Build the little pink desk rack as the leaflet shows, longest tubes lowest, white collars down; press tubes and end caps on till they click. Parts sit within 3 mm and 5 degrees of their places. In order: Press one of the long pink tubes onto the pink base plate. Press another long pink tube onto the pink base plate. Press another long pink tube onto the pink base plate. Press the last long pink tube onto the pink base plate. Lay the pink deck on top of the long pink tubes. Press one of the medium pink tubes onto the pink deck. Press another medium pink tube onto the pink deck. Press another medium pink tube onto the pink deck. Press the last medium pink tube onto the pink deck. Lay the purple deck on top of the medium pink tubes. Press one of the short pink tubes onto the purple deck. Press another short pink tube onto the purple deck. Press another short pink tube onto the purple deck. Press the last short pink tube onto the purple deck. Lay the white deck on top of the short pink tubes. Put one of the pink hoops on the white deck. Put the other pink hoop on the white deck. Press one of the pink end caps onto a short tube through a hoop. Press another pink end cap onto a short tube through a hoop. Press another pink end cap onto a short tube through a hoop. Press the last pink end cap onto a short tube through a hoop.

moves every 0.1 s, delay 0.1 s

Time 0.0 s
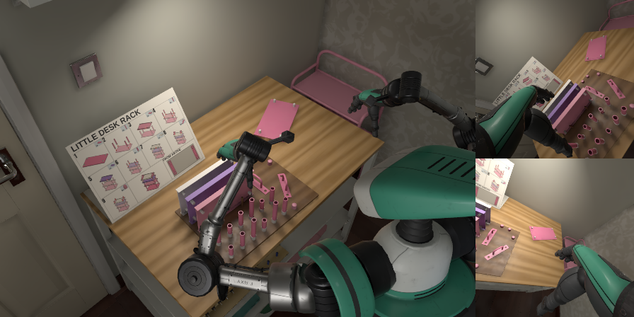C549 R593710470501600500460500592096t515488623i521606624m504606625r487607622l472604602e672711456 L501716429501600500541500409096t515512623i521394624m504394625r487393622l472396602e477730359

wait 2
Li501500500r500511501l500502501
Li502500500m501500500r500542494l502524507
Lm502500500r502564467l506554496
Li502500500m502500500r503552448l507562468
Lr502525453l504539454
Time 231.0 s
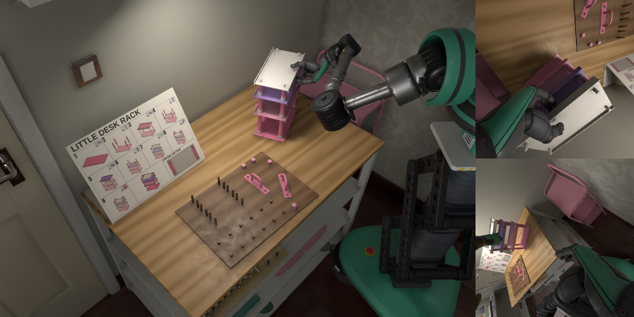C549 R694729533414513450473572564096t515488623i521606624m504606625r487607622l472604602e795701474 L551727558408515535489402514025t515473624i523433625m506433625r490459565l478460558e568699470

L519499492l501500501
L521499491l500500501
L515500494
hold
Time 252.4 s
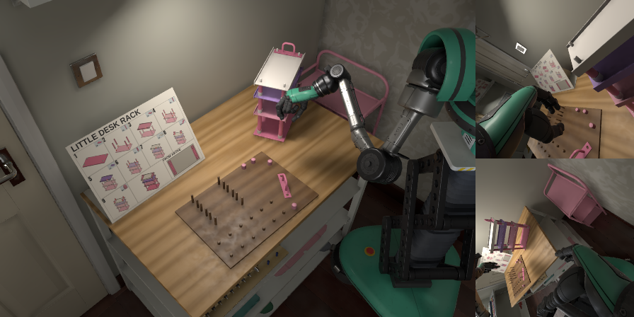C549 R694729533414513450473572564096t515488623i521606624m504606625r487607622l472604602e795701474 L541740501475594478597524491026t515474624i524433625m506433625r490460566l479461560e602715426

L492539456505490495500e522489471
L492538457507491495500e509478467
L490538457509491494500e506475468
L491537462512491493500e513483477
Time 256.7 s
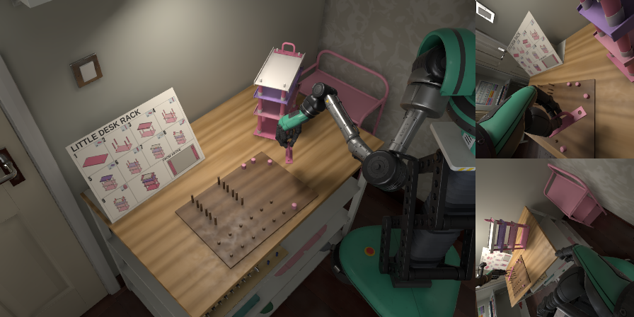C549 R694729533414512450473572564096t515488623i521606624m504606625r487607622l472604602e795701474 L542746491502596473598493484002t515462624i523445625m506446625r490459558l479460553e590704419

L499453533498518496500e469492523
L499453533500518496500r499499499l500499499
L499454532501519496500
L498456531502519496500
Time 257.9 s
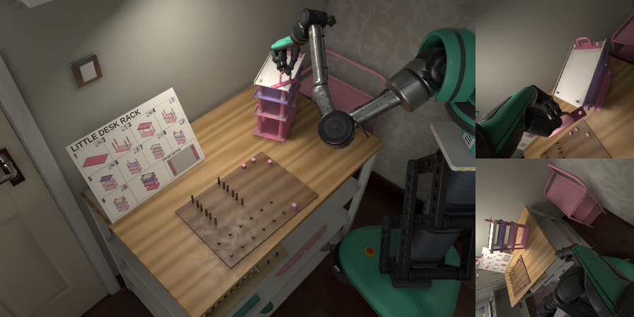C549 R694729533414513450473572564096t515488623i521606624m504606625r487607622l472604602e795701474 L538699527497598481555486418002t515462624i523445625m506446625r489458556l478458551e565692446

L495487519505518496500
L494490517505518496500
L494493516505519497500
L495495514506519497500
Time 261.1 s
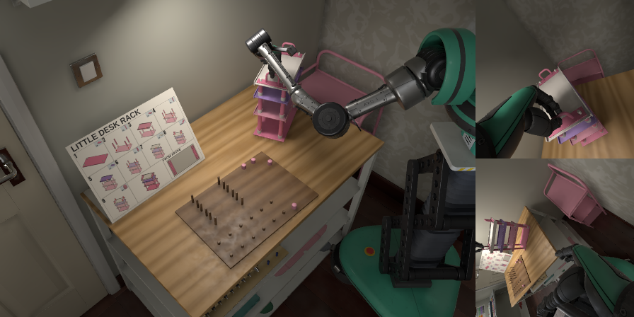C549 R694729533414513450473572564096t515488623i521606624m504606625r487607622l472604602e795701474 L530715539505600505464507407002t515462624i523445625m506446625r489458556l478458551e565694453

hold
L500500500
Lt501489496i499506498m500505498r500499500
Lt500496499i500502499m500502499
L500500500t500501500i500499500m500499500r500501500
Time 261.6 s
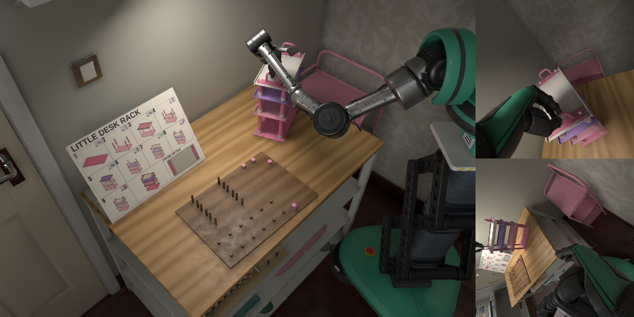C549 R694729533414513450473572564096t515488623i521606624m504606625r487607622l472604602e795701474 L530715539505600505464507407002t515463624i524445625m507446625r490457556l478458551e565694453

Lt500501500r500501500
Lt500502500i500498500m500498500
Lt500502500i500497500m500497500
Lt500505500i500494500m500493500r500500501l500501501
Lt500508500i500491500m500490500r500502503
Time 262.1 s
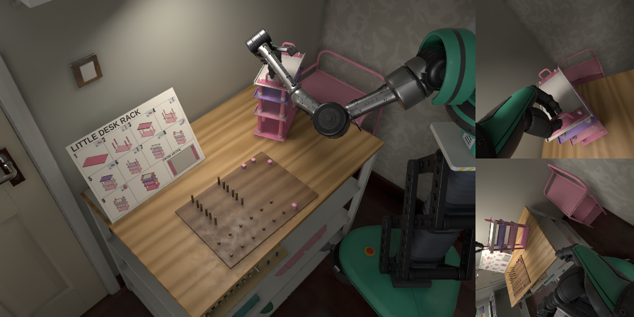C549 R694729533414513450473572564096t515488623i521606624m504606625r487607622l472604602e795701474 L530715539505600505464507407009t515466625i524442625m506443625r490458556l478458551e565694453

Lt500506500r500501506l501502505
Lr500501504l501501503
Lm500499500r500500503l501501506
Lr500500502
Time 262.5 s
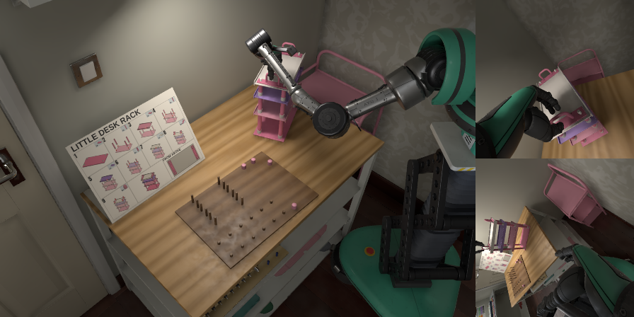C549 R694729533414512450473572564096t515488623i521606624m504606625r487607622l472604602e795701474 L530715539505600505464507407023t515472625i524434625m506434625r490460561l478460555e565694453

L500497499t500502500i500498500m500499500l501501504
L500483499499497500500t500504500i500496500m500496500r500500502l500500502
L499470497499494500500r500500502
L496470490498488500500r500500502l500500501
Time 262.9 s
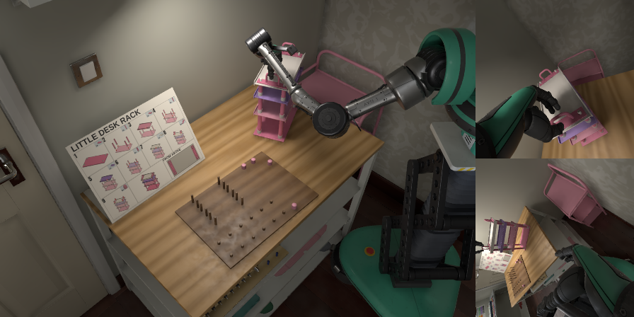C549 R694729533414513450473572564096t515488623i521606624m504606625r487607622l472604602e795701474 L530711539505600505467507406028t515475625i524431625m507431625r490460564l479461559e564693453

L492482482496484500500r500500502
L489499476496482500500
L487513473496482500500
L485526472497482500500e515515478
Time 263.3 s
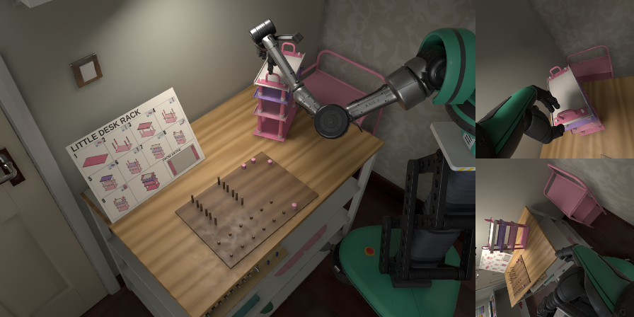C549 R694729533414512450473572564096t515488623i521606624m504606625r487607622l472604602e795701474 L527706531505600502488502401031t515476624i524430625m507430625r490460566l478461560e567696448

L484534472498482500500
L485540473499482501500
L487543474499482501500
L488546476500482501500
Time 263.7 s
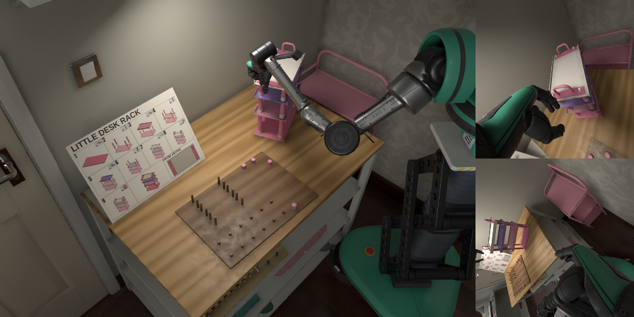C549 R694729533414513450473572564096t515488623i521606624m504606625r487607622l472604602e795701474 L520720520504600501514500401031t515476625i524430625m507430625r490460566l478461560e575703439

L489547477500481501500
L491548479500481502500
L492547480501482502500
L493548481501482503500
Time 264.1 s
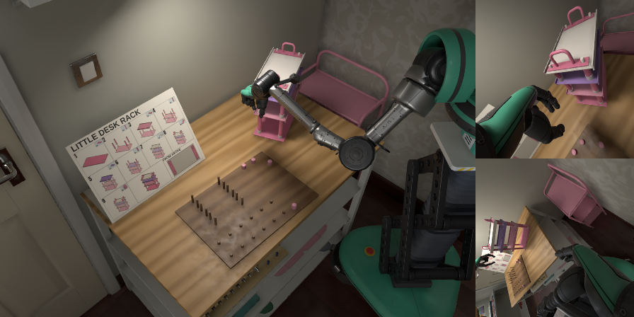C549 R694729533414513450473572564096t515488623i521606624m504606625r487607622l472604602e795701474 L516740511503600501539500408031t515476625i524430625m507430625r490460566l478461560e586711434

L494548483501482503500
L496550485501482503500
L497550488501482503500
L498551492501483503500
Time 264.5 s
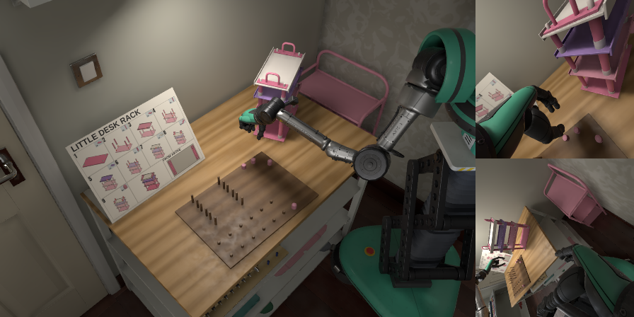C549 R694729533414513450473572564096t515488623i521606624m504606625r487607622l472604602e795701474 L514760504499600503561503421031t515476625i524430625m507430625r490460566l478461560e597718434

L499549495501485503500
L500536498501491503500
L500519500
L500507500500499501500
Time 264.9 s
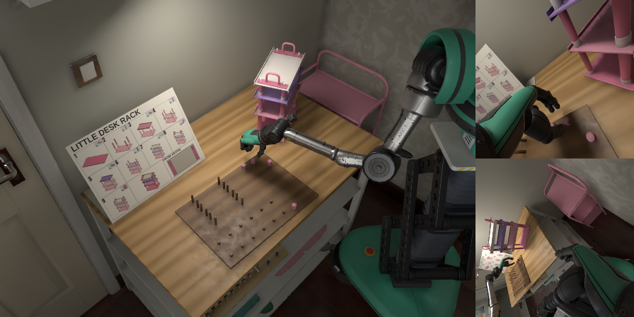C549 R694729533414513450473572564096t515488623i521606624m504606625r487607622l472604602e795701474 L513777502495600504574506433031t515476625i524430625m507430625r490460566l478461560e603722438

L500503500
hold
L500500501
hold
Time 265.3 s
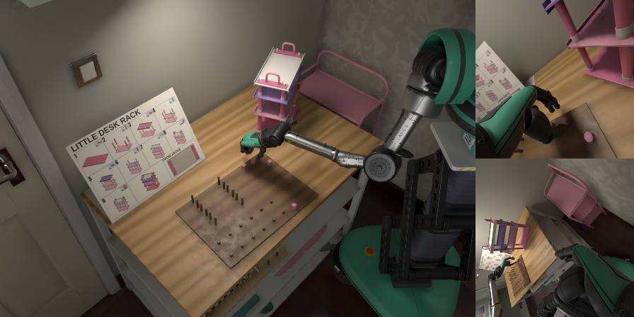C549 R694729533414513450473572564096t515488623i521606624m504606625r487607622l472604602e795701474 L513779502495600504574506433031t515476625i524430625m507430625r490460566l478461560e603722438

L500500500
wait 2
L500507501t500497500i500501500m500501500
L501514501t501493499i500503499m500503499r500500499l501500499
L501520501t500498500i500501500m500501500r500500501l501500500
L500520500t501494498i500503499m500503499r500500499l500500499
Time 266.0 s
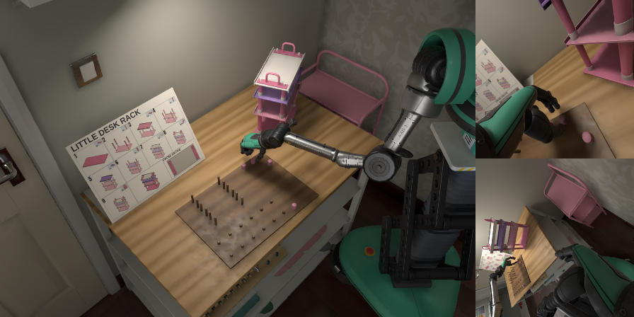C549 R694729533414512450473572564096t515488623i521606624m504606625r487607622l472604602e795701474 L514782502495600504574506433026t515472624i524432625m506431625r490460566l479461559e603722439

L500513501t500502500i500501500m500501500r500500501l500500501
L500505501i500501500
hold
Lt500500501i500501501m500502501
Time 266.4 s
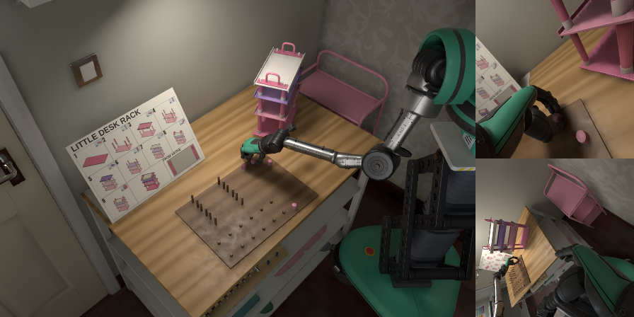C549 R694729533414513450473572564096t515488623i521606624m504606625r487607622l472604602e795701474 L513787503495600504574506433025t515473624i524433625m506432625r490460566l479461560e603722440

Lt500497500i500504500m500504500l500500499
Lt500496500m500505500
Lt500495500i500506500m500505500
Lm500505500
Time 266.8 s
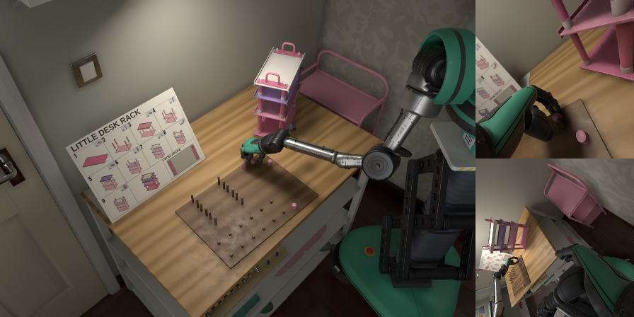C549 R694729533414513450473572564096t515488623i521606624m504606625r487607622l472604602e795701474 L514787503495600504574506433017t515470624i524437625m506437625r490460566l478461559e603722440

Lt500497500i500505500m500505500
Lt500496500i500506500m500505500
Lt499500500m500500499
Li500505500m500499500
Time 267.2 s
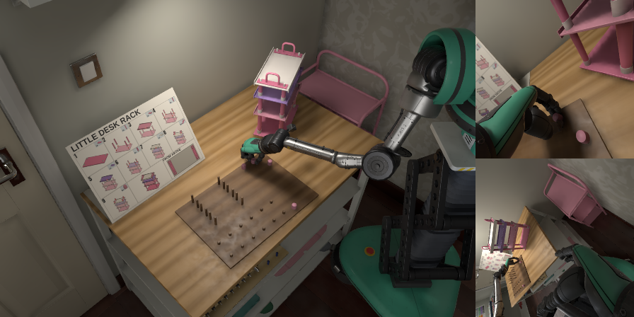C549 R694729533414512450473572564096t515488623i521606624m504606625r487607622l472604602e795701474 L514787503495600504574506433012t515468625i524443626m507441626r490460566l478461559e603722440

Lt500496499i499502499m500503499
Lt501490497i499503498m499507498r500500498l501500499
Lt502487496i499504498r500500497l501500497
L500497500
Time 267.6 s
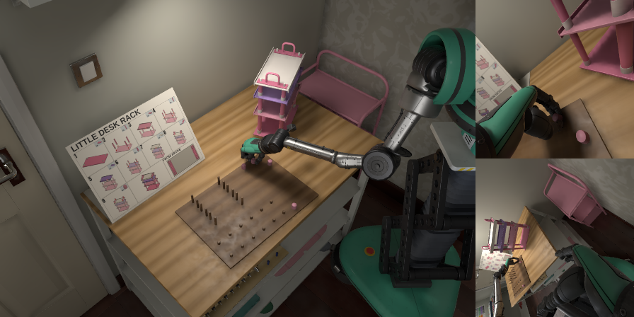C549 R694729533414512450473572564096t515488623i521606624m504606625r487607622l472604602e795701474 L514787503495600504574506433010t515467624i524444625m506441625r490460565l479461558e603722440

L500480500t501489497r500500497
L500462500r500500497l501500498
L499449502t500489497i498506498l501499498
L498445504t500488496m500507497r500500497l500500498
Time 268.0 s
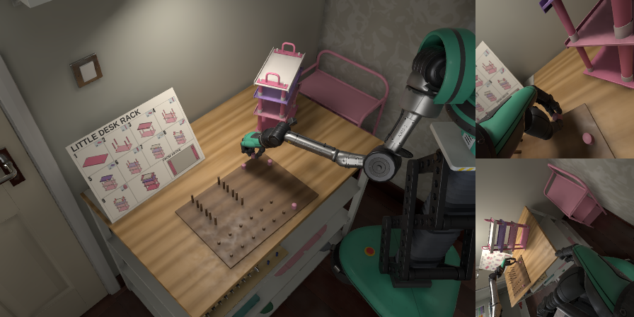C549 R694729533414512450473572564096t515488623i521606624m504606625r487607622l472604602e795701474 L513774503495600504574507433009t516467624i524444625m506441626r490460562l479461555e603721437

L497444509t500486496i498507498r500500497l500500498
L496445511m500508497l500500498
L495447515t501486496r500499497l500499498
L494448519i499507497l500499498
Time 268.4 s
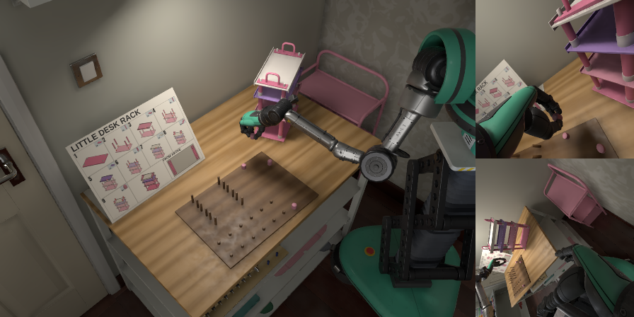C549 R694729533414512450473572564096t515488623i521606624m504606625r487607622l472604602e795701474 L512752507495600504574507433009t515466624i523444626m506441626r490460559l479460553e597719437

L494450524
L495452528
L496455533m500508496r500499499l500499499
L497458537500502500500
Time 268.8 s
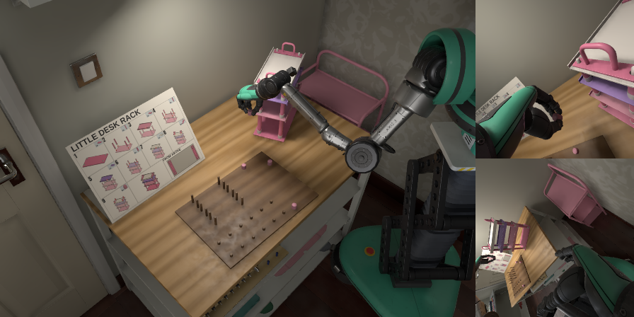C549 R694729533414512450473572564096t515488623i521606624m504606625r487607622l472604602e795701474 L510732518495600504574506433009t515467624i524445625m506442626r490459557l478459551e586715444

L499462541502506501500
L502467544504511502500i498506498r499498499
L505472547505515503500
L508475548505516503500
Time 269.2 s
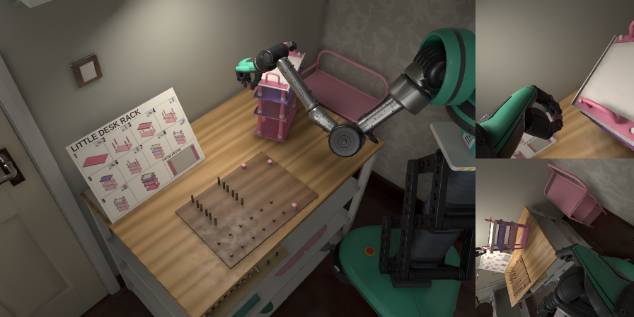C549 R694729533414513450473572564096t515488623i521606624m504606625r487607622l472604602e795701474 L510718536494599509564511424009t515467624i523444625m506442625r490457556l478459551e576709454

L511479550505516502500
L514483551504517501500
L517487551504517501500
L520491551503518501500
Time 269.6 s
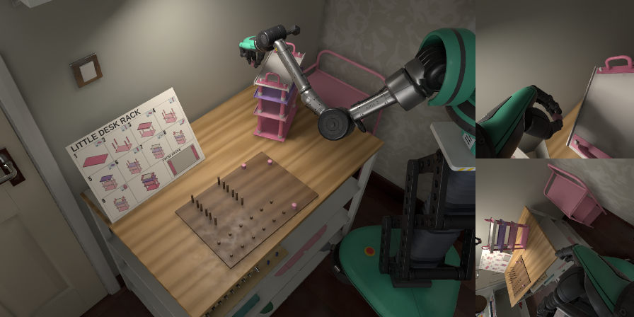C549 R694729533414513450473572564096t515488623i521606624m504606625r487607622l472604602e795701474 L515711557494599515545516412009t515467624i523444625m506442625r490457556l478458551e570702464

L523494551502518500500
L526496550500519500500
L528497546498519500500
L528499542497519500500
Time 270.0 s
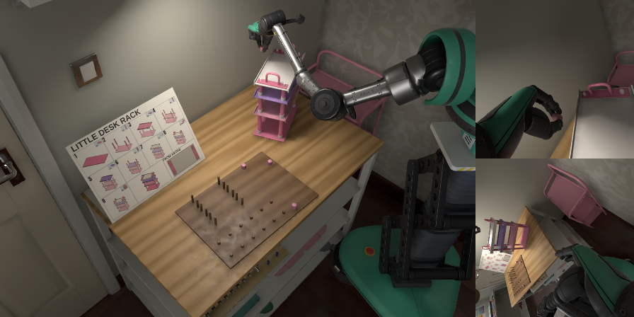C549 R694729533414513450473572564096t515488623i521606624m504606625r487607622l472604602e795701474 L525708576498599515520515403009t515467624i523444625m506442625r490457556l478458551e566694476

L526501536496519500500
L524503530495518500500
L522505525495516500500
L519508519496513501500
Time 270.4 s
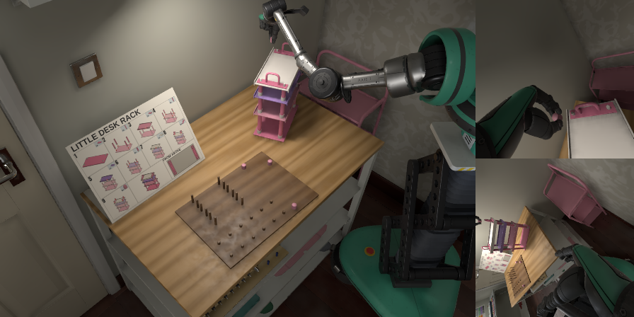C549 R694729533414513450473572564096t515488623i521606624m504606625r487607622l472604602e795701474 L534709589501600507496507400009t515467624i523444625m506442625r490457556l478458551e568688490

L512510511498508501500
L505511504
L501509500
L500506499
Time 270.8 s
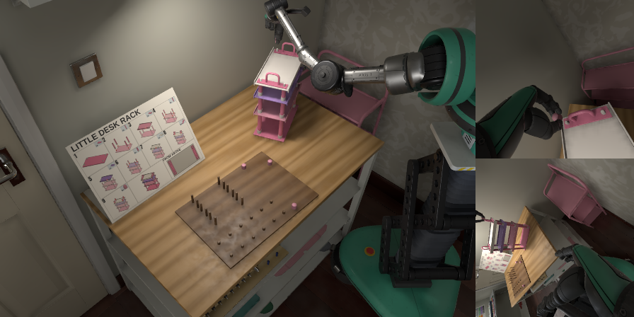C549 R694729533414512450473572564096t515488623i521606624m504606625r487607622l472604602e795701474 L538714591500600505489505401009t515467624i523444625m506442625r490457556l478458551e569688493

L500502500
hold
hold
hold
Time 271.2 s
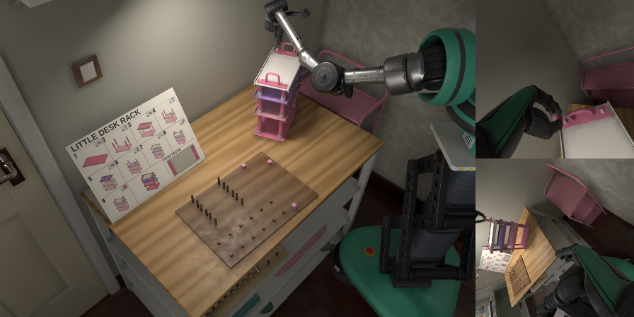C549 R694729533414512450473572564096t515488623i521606624m504606625r487607622l472604602e795701474 L538714592500600506489506401009t515467624i523444625m506442625r490457556l478458551e569688493

hold
L500503499501500501500
L501507498502500502500
L502509498503500503500
L502508498503500504500
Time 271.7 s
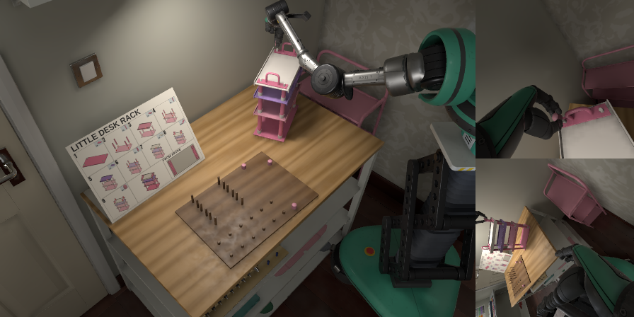C549 R694729533414512450473572564096t515488623i521606624m504606625r487607622l472604602e795701474 L538717591498600508489508401009t515467624i523444625m506442625r490457556l478458551e569691491

L501507499
L500506500
L500507500
L500508500
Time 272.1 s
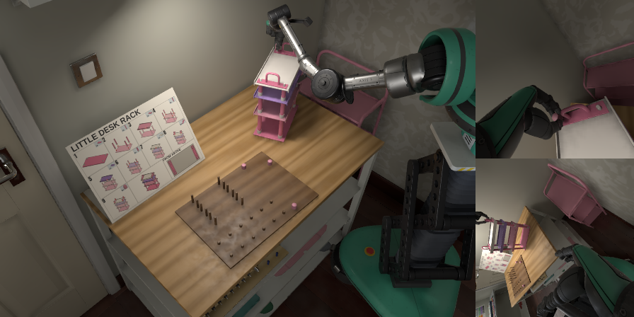C549 R694729533414512450473572564096t515488623i521606624m504606625r487607622l472604602e795701474 L538719591495599510489509401009t515467624i523444625m506442625r490457556l478458551e570692489

hold
hold
hold
hold
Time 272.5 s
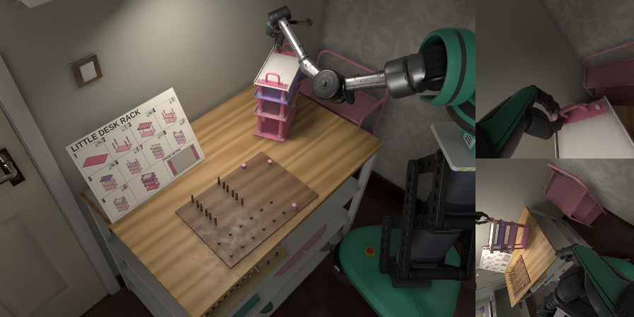C549 R694729533414512450473572564096t515488623i521606624m504606625r487607622l472604602e795701474 L538720591495599510489509401009t515466624i523444625m506441625r490457556l478458551e570692489

L500498500
L500491500
L500490500
L500493500
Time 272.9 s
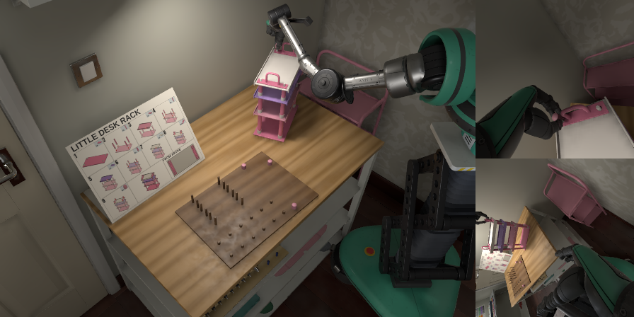C549 R694729533414512450473572564096t515488623i521606624m504606625r487607622l472604602e795701474 L538717591495599509489509401009t515467624i523444625m506441625r490457556l478458551e569692489

hold
hold
hold
hold
L499502499
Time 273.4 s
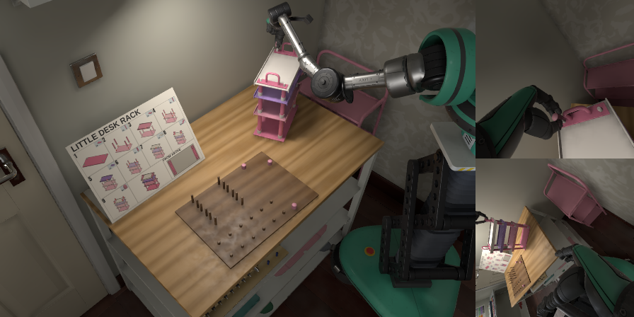C549 R694729533414513450473572564096t515488623i521606624m504606625r487607622l472604602e795701474 L538717591495599509489509401009t515467624i523444625m506441625r490457556l478458551e569691489

L499505499
L499506499
L500506500
L500506500
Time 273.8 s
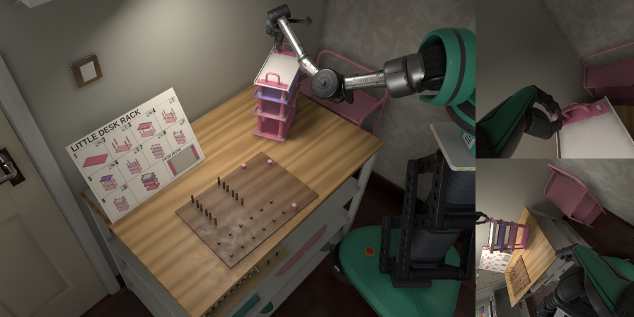C549 R694729533414513450473572564096t515488623i521606624m504606625r487607622l472604602e795701474 L538719591495599509489509401009t515467624i523444625m506441625r490457556l478458551e569692489

L500507500
hold
L500502500
hold
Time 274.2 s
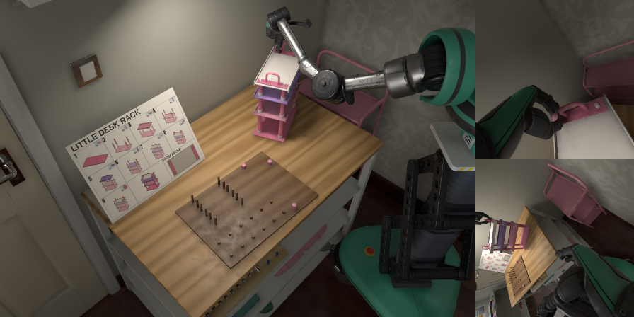C549 R694729533414513450473572564096t515488623i521606624m504606625r487607622l472604602e795701474 L538721591495599509489509401009t515467624i523444625m506442625r490457556l478458551e570693489

hold
L500504500t503483494i499507497m499510495
L500508500t504474490i498511496m499514493
L500511500t504472489i498512495m499515492
L501513500
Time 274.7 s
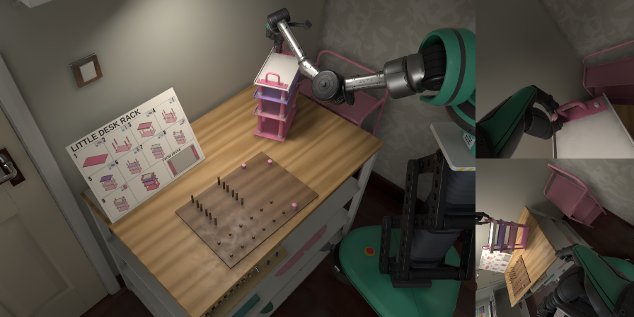C549 R694729533414512450473572564096t515488623i521606624m504606625r487607622l472604602e795701474 L538722591495599510489509401007t516466624i524445625m506442625r490457556l478458551e570693489

Lt503473489m499514493
L500511501
L500504501
L500496501
